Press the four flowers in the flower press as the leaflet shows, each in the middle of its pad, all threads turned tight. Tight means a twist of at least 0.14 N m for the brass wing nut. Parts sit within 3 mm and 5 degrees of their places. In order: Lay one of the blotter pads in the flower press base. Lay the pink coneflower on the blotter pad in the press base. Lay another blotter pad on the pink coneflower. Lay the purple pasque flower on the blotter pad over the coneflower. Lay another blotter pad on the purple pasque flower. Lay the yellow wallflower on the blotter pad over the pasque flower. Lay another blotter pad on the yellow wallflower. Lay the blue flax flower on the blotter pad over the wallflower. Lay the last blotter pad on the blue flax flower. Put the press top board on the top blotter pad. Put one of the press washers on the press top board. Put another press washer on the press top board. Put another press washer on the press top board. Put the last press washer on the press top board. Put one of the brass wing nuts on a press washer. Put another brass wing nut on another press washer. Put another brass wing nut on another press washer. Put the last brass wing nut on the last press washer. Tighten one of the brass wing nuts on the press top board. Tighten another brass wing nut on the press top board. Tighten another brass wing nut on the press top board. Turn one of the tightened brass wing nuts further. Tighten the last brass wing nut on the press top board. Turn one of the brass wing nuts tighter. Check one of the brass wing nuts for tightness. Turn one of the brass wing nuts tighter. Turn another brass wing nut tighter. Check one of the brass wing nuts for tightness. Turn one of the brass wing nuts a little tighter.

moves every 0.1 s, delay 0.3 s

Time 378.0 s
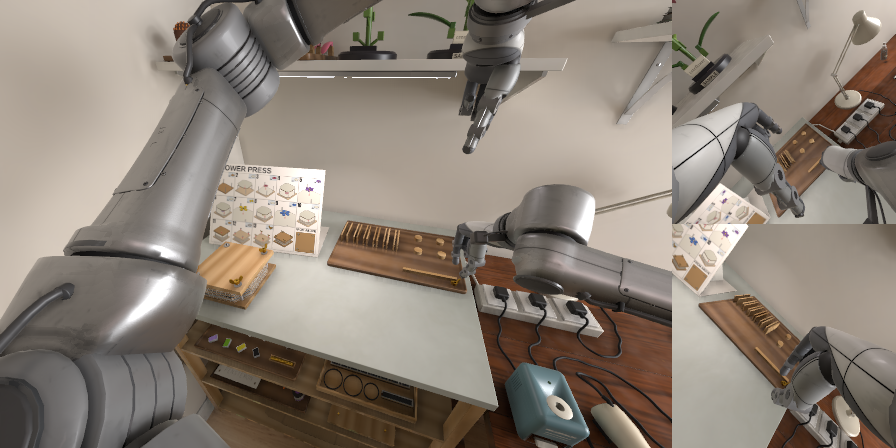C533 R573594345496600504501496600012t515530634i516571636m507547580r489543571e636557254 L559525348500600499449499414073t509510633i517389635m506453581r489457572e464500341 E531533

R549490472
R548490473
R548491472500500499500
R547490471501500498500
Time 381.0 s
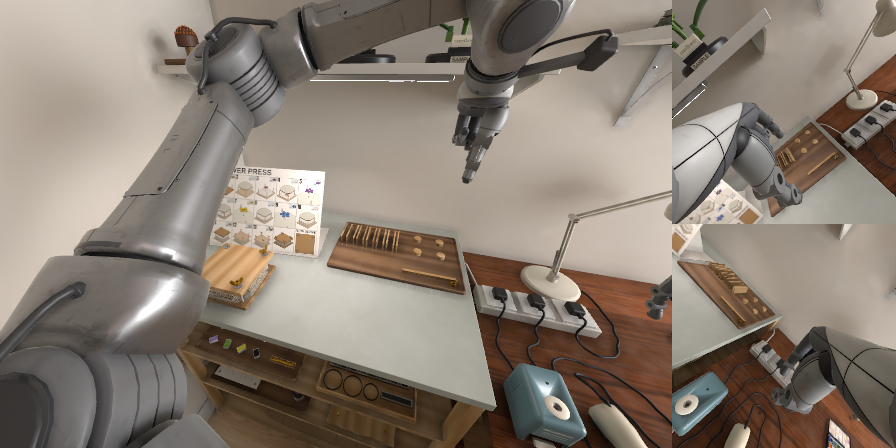C533 R634586304499600506500494600012t515530634i516571636m507547580r489543571e650543189 L563540352503600503462504408055t511498634i516401636m506453581r489457572e467505344 E531533

L511550512501485498500t502490500i500511500
L512550511501485498500t501491500i500511500
L512549511500485498500t501493500i500511500
L511549511499485498500t501493500i500512500
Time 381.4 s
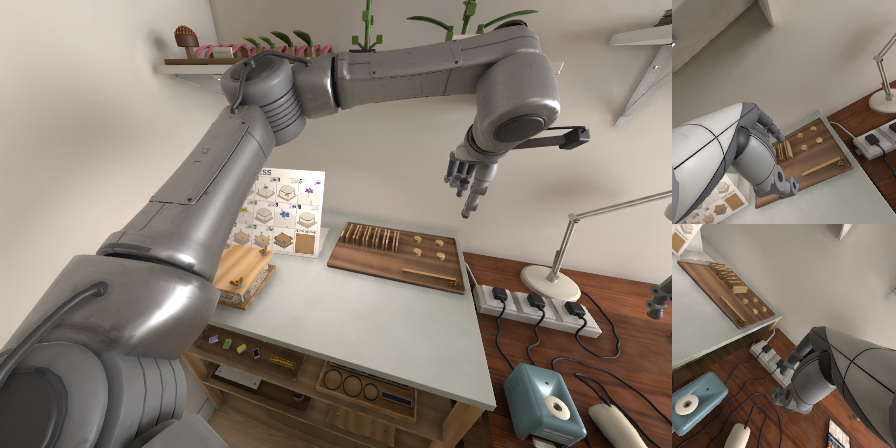C533 R634586304499600506500494600012t515530634i516571636m507547580r489543571e650543189 L568561357506599508483509402037t513486634i516412635m506453581r489457572e475512347 E531533

L511549512499485499500t501493500i500512500
L512549511498484500500t501491500i500506500
L513549511497484500500t501492500i500505500
L513549511497484500500t501492498i502511497m500500499r500500499
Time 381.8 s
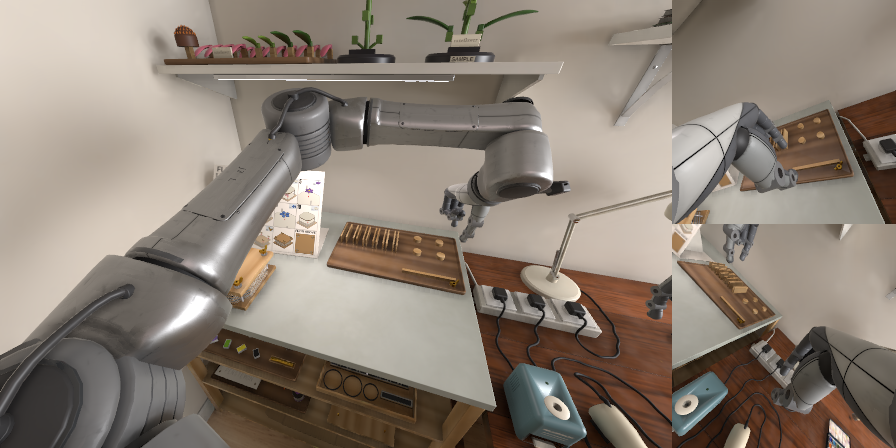C533 R634586304499600506500494600012t515530634i516571636m507547580r489543571e649543189 L573582362507599509506509401020t514476634i516425636m506453580r489457572e486523347 E531533

L512548511497485501500t500501500i500502500m501500500
L512545510497486501500t500500501
L511540509497487501500t500496499i500503499m500500499
L509533507497489501500t502482494i503517493m500500497r500500497
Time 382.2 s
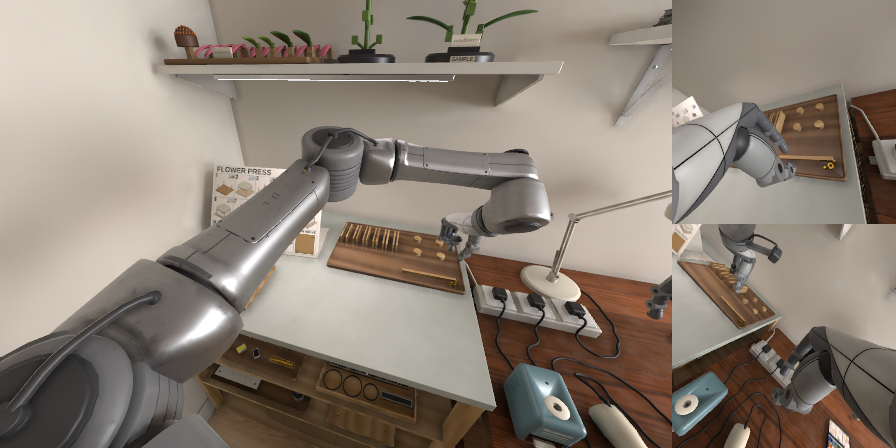C533 R634586304500600506500494600012t515530634i516571636m507547580r489543571e649543189 L579604367504600506529505404006t516466634i517435635m506453580r489457572e499537345 E531533

L506525505498491501500t500499500i500498500m499500500r500500501
L504515503499494501500r500500501
L501509501
L500503500500499499500
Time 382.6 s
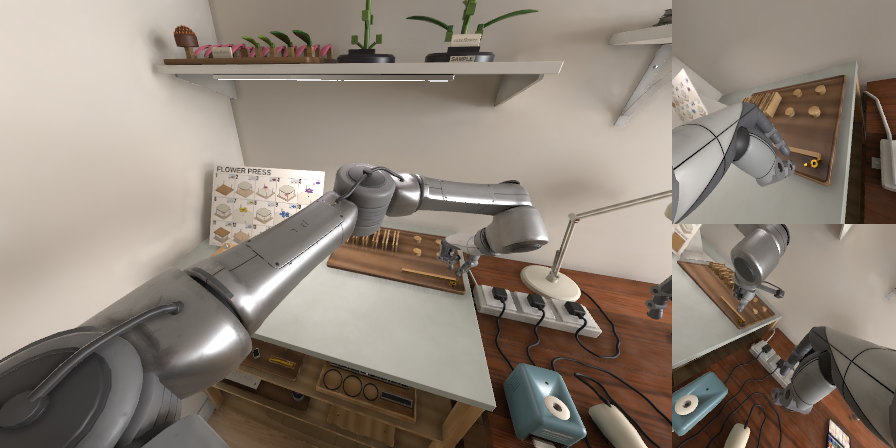C533 R634586304500600506500494600012t515530634i516571636m507547580r489543571e649543189 L584621371501600501547501412000t517460632i518442633m507453579r489457570e511550339 E531533

hold
hold
hold
hold
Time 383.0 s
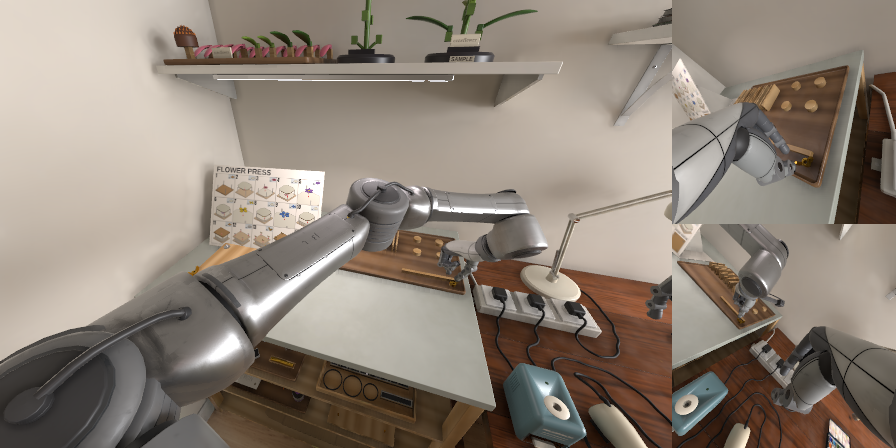C533 R634586304499600506500494600012t515530634i516571636m507547580r489543571e649543189 L586627372500600500552500414004t516464634i517435635m506453580r489457571e515554336 E531533

hold
hold
L497498500
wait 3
L499502499500499500500
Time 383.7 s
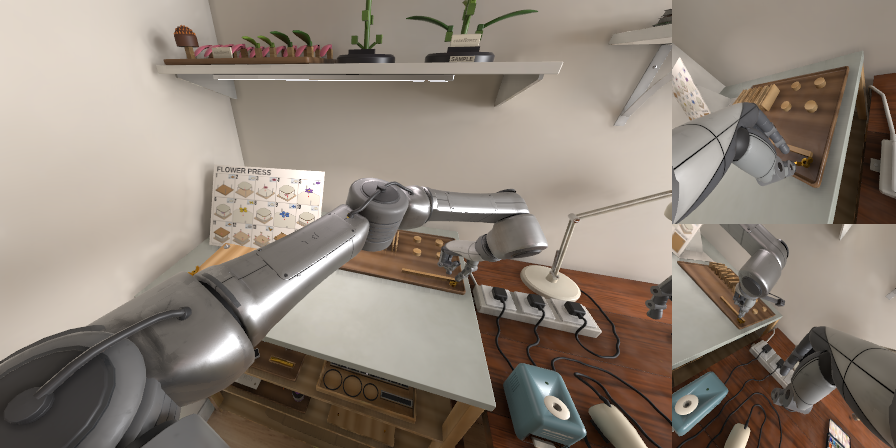C533 R634586304499600506500494600012t515530634i516571636m507547580r489543571e649543189 L586626372500600500552500415005t516465634i517435635m506453580r489457571e515554336 E531533

L498505499
L498510499500498500500
L498513499500498500500
L498514499
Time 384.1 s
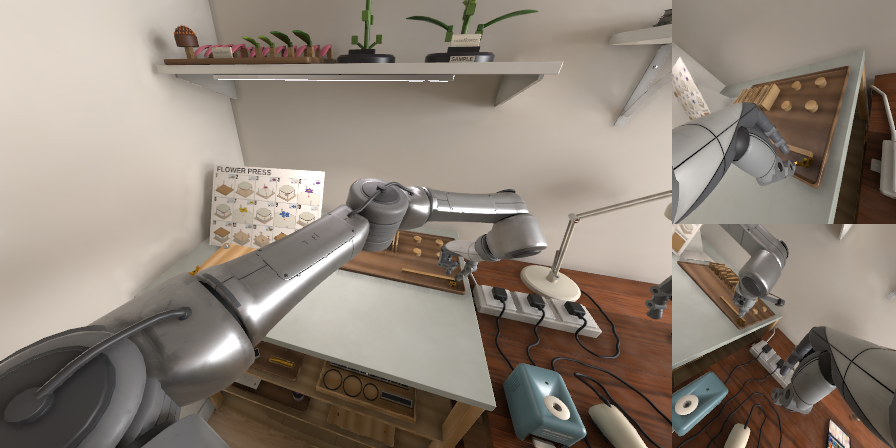C533 R634586304499600506500494600012t515530634i516571636m507547580r489543571e649543189 L586627372500600500553500415005t516465634i517435635m506453580r489457571e515554336 E531533

L498512499500499500500
L498509499
L498505499
hold
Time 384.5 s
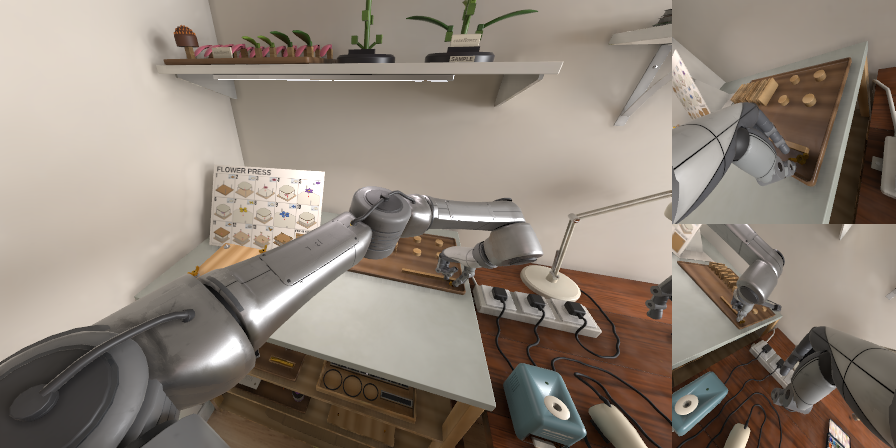C533 R634586304499600506500494600012t515530634i516571636m507547580r489543571e649543189 L586633372500600500554500416005t516465634i517435635m506453580r489457571e517558335 E531533

hold
Lt500502501
hold
L499500499500501500500
L499500499500503500500t499503500
L499500499500506500500
L499500499500508500500t499504501
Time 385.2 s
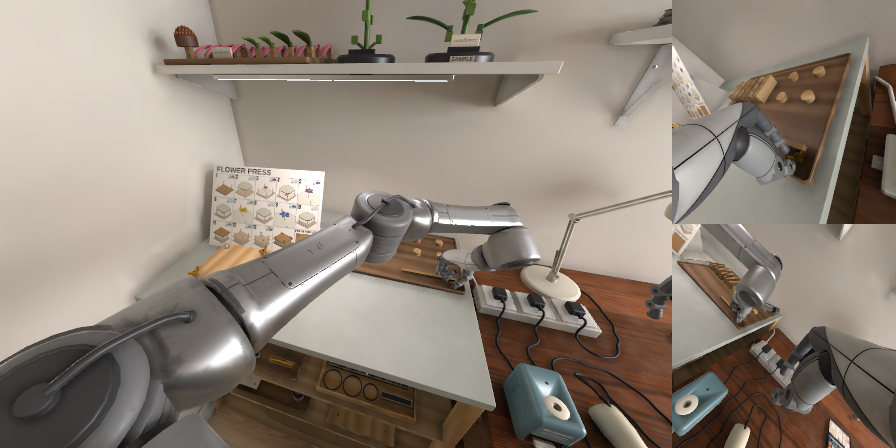C533 R634586304499600506500494600012t515530634i516571636m507547580r489543571e649543189 L586635372500600500555500416003t516463634i517435635m506453580r489457571e517560334 E531533

L499500500500507500500t499505501
L499500500500505500500i499498501
Lt499506501i499497501
Li499496501
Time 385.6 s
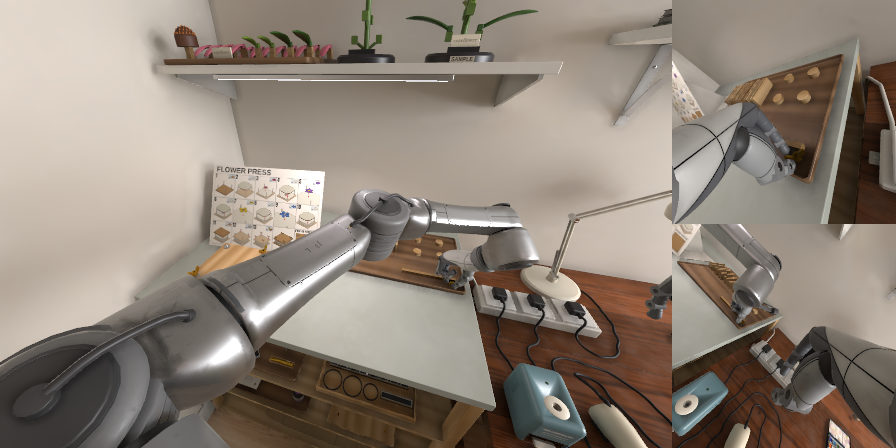C533 R634586304499600506500494600012t515530634i516571636m507547580r489543571e649543189 L586635372500600500549500413002t516463634i517435635m506453580r489457571e516559335 E531533

Lt499507502
Lt499503501i499499501
Lt500498501i500502501
Lt500497501i500503501
Lt501496500i501505500
Lt501495500i501506500
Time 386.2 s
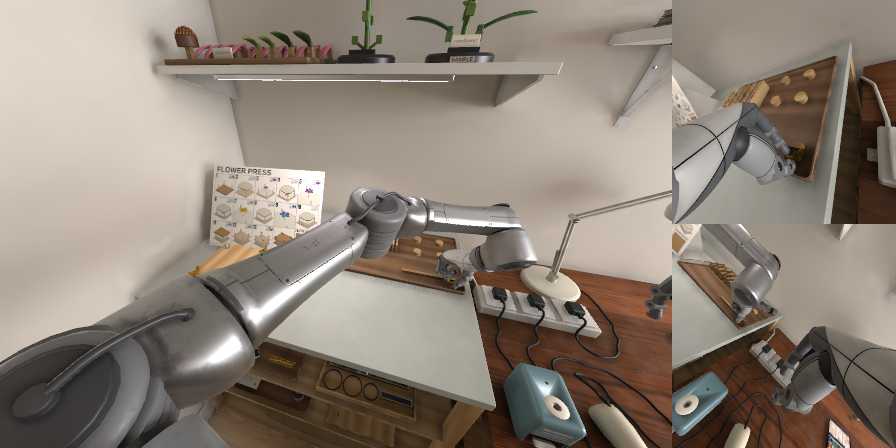C533 R634586304499600506500494600012t515530634i516571636m507547580r489543571e649543189 L586635372499600500545500411002t516463634i517436635m506453580r489457571e515559336 E531533

Lt501495500i501506500
Lt501495500
L498499499500502500500t502485494i503517493m500500499r500500499
L498499499500504500500t504470485i506531484m501500496r500500497
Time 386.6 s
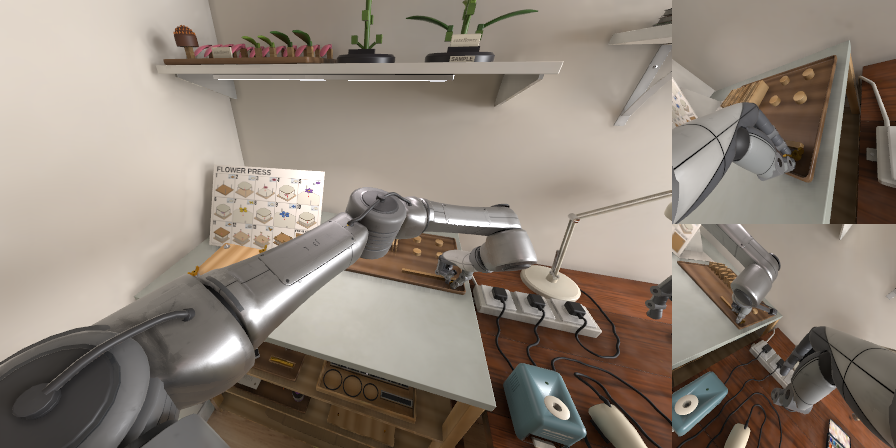C533 R634587304499600506500494600012t515530634i516571636m507547580r489543571e649543189 L586635372499600500545500411000t517459634i518441636m506453580r489457571e515559336 E531533

L498499500500507499500t506460476i509541473
L498498500500509499500t505460476i508540474m500500497r500500497
L499498500500509500500t505460477i509541474m500500497r500500497
L499497499500508500500t505461477m500500497r500500497
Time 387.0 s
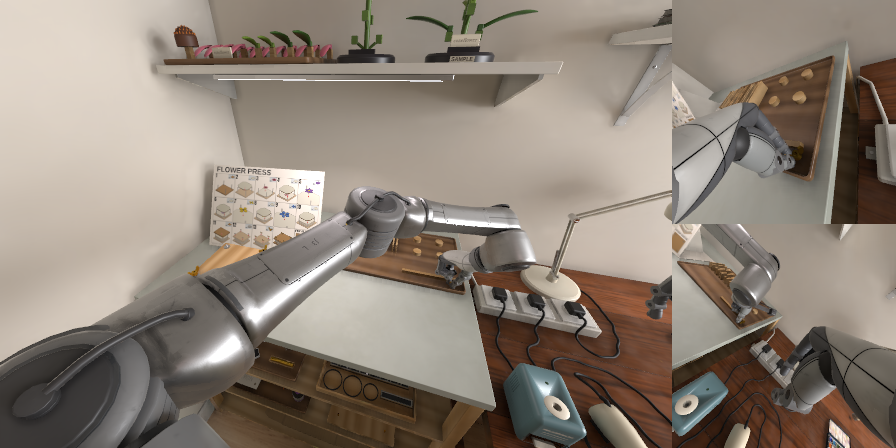C533 R634586304499600506500494600012t515530634i516571636m507547580r489543571e649543189 L586635372499600500542500409000t517457634i519444636m506453579r489457570e514559337 E531533

L499495499500505500500t505461478m500500497r500500497
L498493500t505462478m500500497r500499497
L499489500t505462478i509542473m500500497r500499497
L499485499t505462478m500500497r500499497
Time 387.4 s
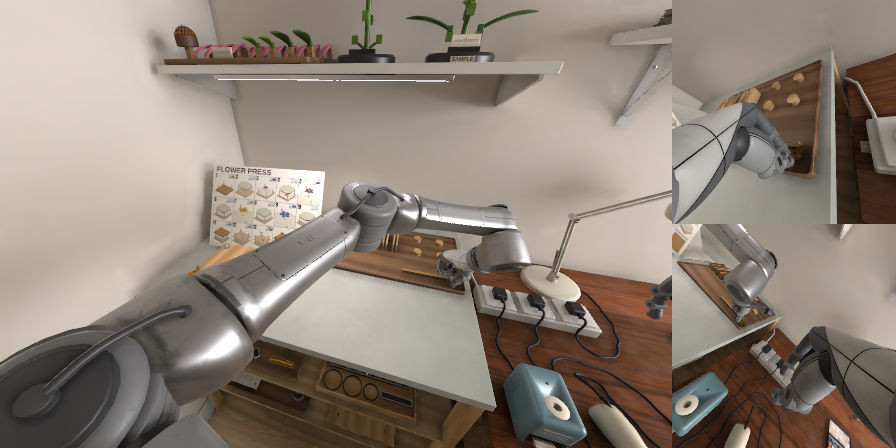C533 R634586304499600506500494600012t515530634i516571636m507547580r489543571e649543189 L586635372500600500530500405000t518456634i518443636m507453574r489457566e511557339 E531533

L498483499t505462478m500500497
L498483499t505462478m500499497r500499498
L498486500t505462478
L499490500t505462478r500498499
